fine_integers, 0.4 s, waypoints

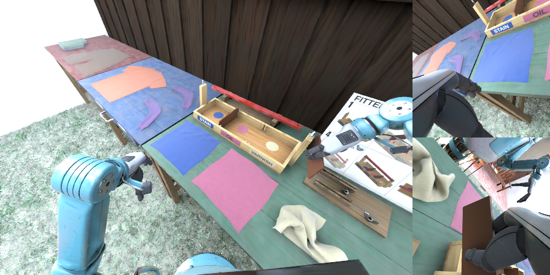R 418 -406 942, 31 10 -94, -29 96 1, 1, tips 23 37 124, 21 56 126, 5 49 123. L 376 169 939, -3 0 -100, -100 0 3, 96, tips 15 12 123, 21 -106 124, 4 -106 125. Base. Head -5 48. Camera 144 -7 1370, 67 -5 -74, -8 -100 0
41810,-40643,94172,-4073,27798,812,87,2294,3650,12442,2077,5617,12617,456,4857,12309,37621,16873,93903,22058,-22067,-350,9600,1515,1198,12310,2122,-10567,12424,412,-10620,12530,0,0,0,-811,8348

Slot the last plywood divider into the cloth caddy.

47232,-31151,96609,969,27967,384,0,1721,5128,11944,2054,4327,12202,441,4886,12285,37654,16914,93868,22053,-22065,-342,9600,1514,1198,12310,2122,-10567,12424,412,-10620,12530,5,14,2,-811,8348
